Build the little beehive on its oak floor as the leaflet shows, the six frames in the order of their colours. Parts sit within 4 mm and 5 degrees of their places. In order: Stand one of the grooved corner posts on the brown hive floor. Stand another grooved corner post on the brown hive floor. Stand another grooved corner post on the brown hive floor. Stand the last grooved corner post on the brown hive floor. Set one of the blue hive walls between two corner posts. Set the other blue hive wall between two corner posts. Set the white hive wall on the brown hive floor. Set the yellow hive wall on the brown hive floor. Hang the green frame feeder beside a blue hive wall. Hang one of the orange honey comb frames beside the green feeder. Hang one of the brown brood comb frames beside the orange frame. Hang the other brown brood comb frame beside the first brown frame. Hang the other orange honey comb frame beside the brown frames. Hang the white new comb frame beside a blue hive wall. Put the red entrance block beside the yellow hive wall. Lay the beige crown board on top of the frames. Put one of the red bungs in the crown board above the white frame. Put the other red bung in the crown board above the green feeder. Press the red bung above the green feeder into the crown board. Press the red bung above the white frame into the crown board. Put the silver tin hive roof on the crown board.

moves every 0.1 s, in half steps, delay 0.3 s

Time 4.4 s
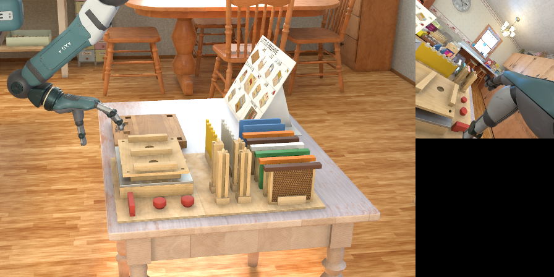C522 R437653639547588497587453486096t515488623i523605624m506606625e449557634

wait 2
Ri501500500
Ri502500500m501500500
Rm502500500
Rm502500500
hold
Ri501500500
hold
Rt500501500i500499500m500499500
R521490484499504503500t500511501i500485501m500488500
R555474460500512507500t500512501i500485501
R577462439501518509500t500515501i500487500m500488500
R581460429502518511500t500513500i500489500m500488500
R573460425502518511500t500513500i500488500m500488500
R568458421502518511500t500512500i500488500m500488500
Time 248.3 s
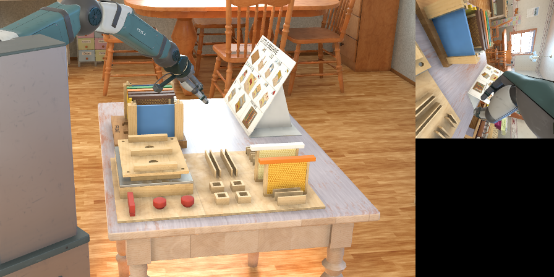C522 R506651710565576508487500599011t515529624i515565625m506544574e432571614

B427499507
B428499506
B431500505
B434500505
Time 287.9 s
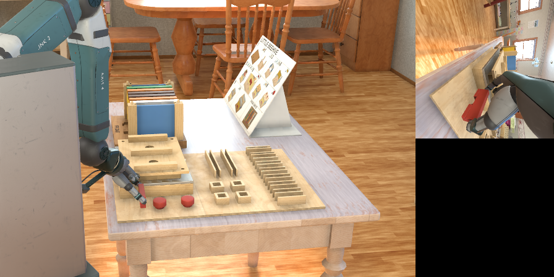C522 R464685623562578511482500598051t516502624i515593626m506544569e436553584

R503392508
R508412538500498500500
R514438570500494500500
R515470595500492500500
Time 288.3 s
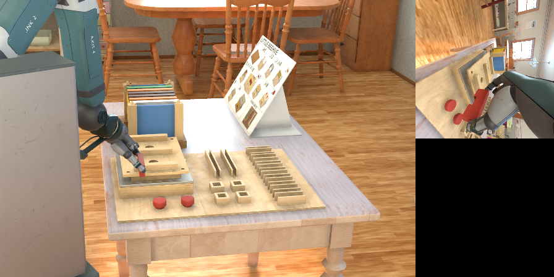C522 R464662623562578511482500598051t516502624i515593626m506544567e429533571

R514492607500492500500
R509504611500492500500
R504506614500492500500
R501506613502492499500
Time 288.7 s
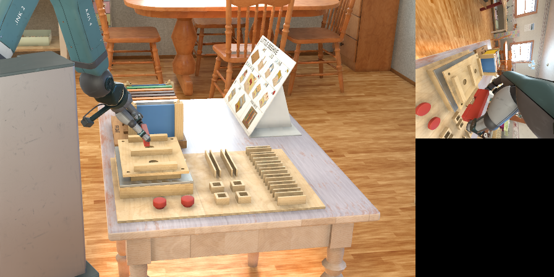C522 R466648636562578513478500598051t516502624i515593626m506544567e424527566

R499504605502492499500
R495504567
R496502527
R495500503
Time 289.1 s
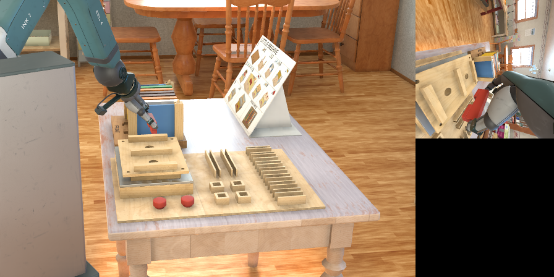C522 R468649659561578517473501596051t516502624i515593626m506544567e425535575

hold
hold
R500500500500500500500
B502500499
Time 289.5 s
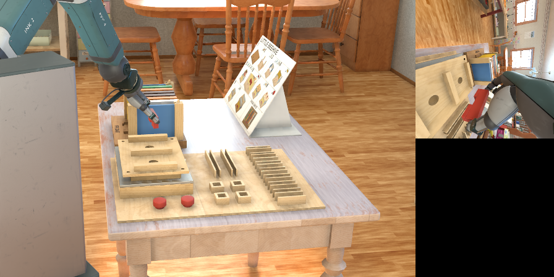C522 R468649668560578518471500596051t516502624i515593626m506544567e425539579

B507500498
B516500496
B525500494
B533500492
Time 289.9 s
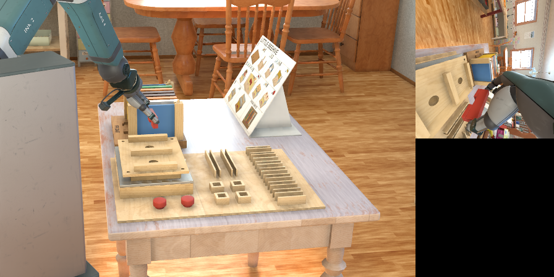C522 R468649668560578518471500596051t516502624i515593626m506544567e425539579

B540500490
B547499488
B553499486
B559499486
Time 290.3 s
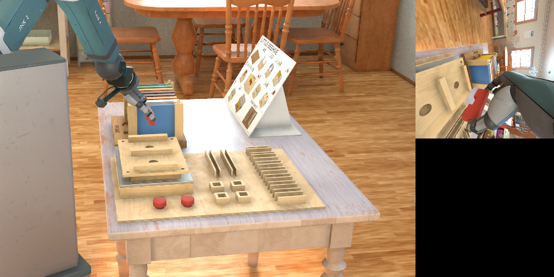C522 R464649675561578518472500596051t516502624i515593626m506544567e420539587

B564499486
B568499484
B570499483
B572499483
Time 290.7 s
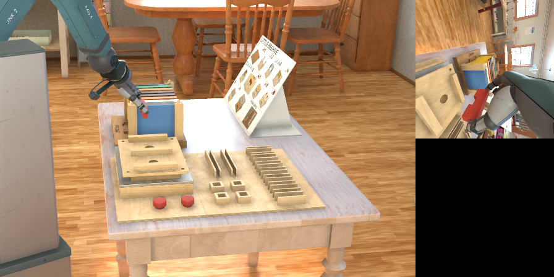C522 R458649691561578515476500597051t516502624i515593626m506544567e411539604

R500500500 B573499483
B573499483
B571499482
B568499483
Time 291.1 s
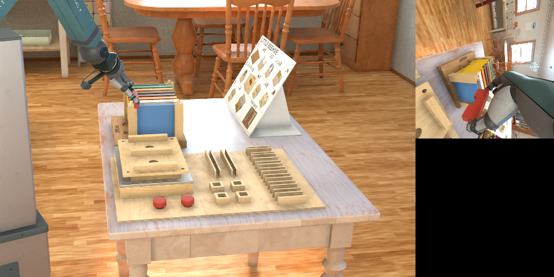C522 R450649712562578512481500598051t516502624i515593626m506544567e399539628

B565499484
B560499486
B555499487
B549499488
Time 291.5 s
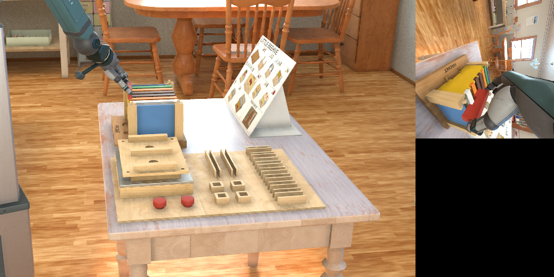C522 R443650735562578509486500599051t516502624i515593626m506544567e388539653

B543499490
B536499493
B528500495
B519500497
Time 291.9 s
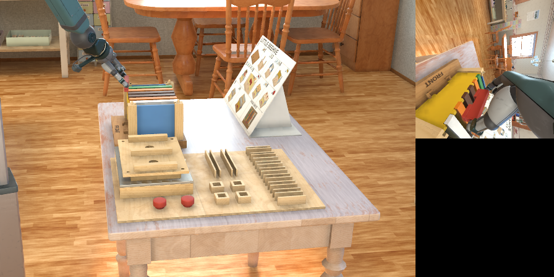C522 R439650752563578506490500599051t516502624i515593626m506544567e380539673

B510500497
hold
hold
hold
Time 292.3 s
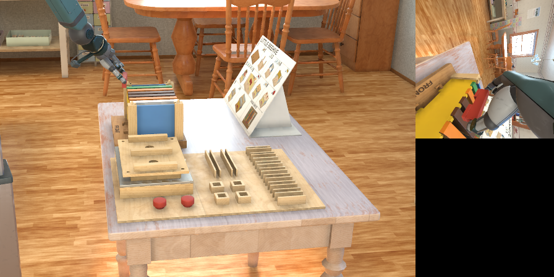C522 R436650762563578505491500600051t516502624i515593626m506544567e376539684

hold
hold
R490542488492490491500
R479584478488482484500
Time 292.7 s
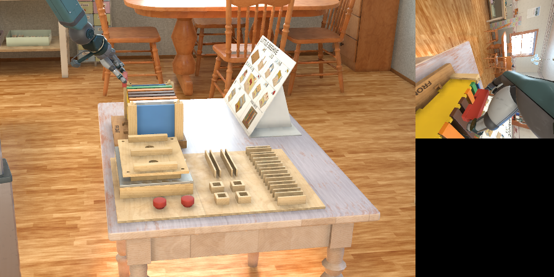C522 R437650762563578505492500600051t516502624i515593626m506544567e376539685

R481606481489484486500
R492606491493492493500
R504598495497496495500
R513582499
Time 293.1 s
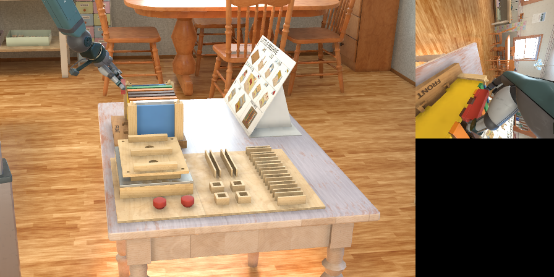C522 R435658760567574506486506599051t515502624i515593626m506544567e377543687

R514562500
R510544501499500498500
R504524500
hold
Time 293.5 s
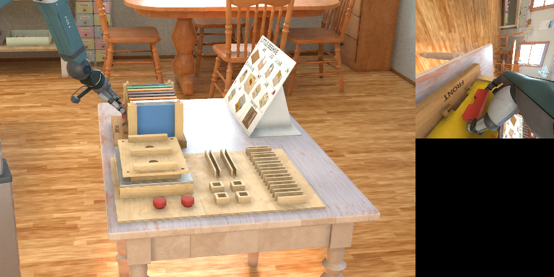C522 R435678759570571506482510598051t515502624i515593626m506544567e382558694

hold
hold
hold
hold
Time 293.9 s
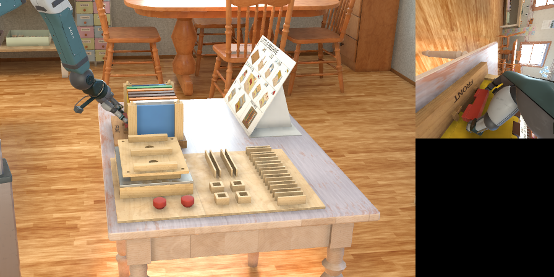C522 R437684759570571505482510598051t515502624i515593626m506544567e384563696

R498500501
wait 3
R503500501
R506502498502502499500
R504506500
R501508502
R499506506500500500500
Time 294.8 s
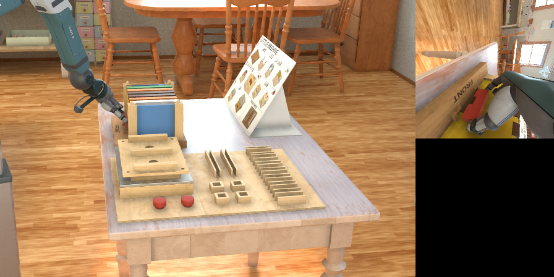C522 R437684759570571506482510598051t515502624i515593626m506544567e384563696

R500504507
R499506506
R498508501
R499512498
